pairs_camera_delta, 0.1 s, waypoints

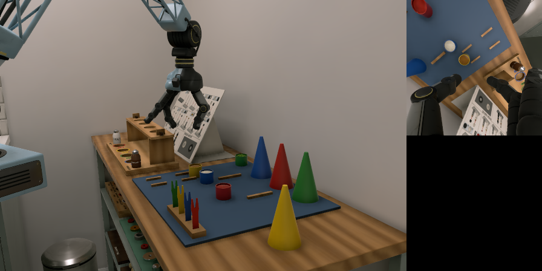R -60 -43 1227, -1 97 23, -96 -8 28, 56, tips 0 -41 176, 30 117 163, 0 39 178, -30 124 157. Base. Camera 411, -4 -97 -22

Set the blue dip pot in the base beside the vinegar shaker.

position x=+52 y=+48 z=-57 rotation rx=-0.5 ry=-6.0 rz=-1.5 grip=+1 thumb thumb_x=+0 thumb_y=+0 thumb_z=+0 index index_x=+0 index_y=+3 index_z=-3 middle middle_x=+0 middle_y=+0 middle_z=+0 ring ring_x=+0 ring_y=-1 ring_z=+0 | base forward=+0 left=+0 turn_left=+0.0
